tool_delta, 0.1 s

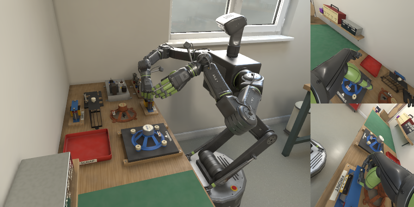R -23 610 1121, 0 100 0, 20 0 -98, 5, tips 17 32 106, 19 62 108, 7 44 68, -9 41 60, -22 41 55. L 22 376 836, -77 56 31, 36 -1 93, 96, tips 15 12 123, 21 -106 124, 4 -106 125, -13 -107 122, -28 -104 102. Base. Camera 698, 1 49 87, 100 -2 0

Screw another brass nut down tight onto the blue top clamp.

R502501502500500489501t500500500i500501501m500500500l500500500 L500500500 B500500500
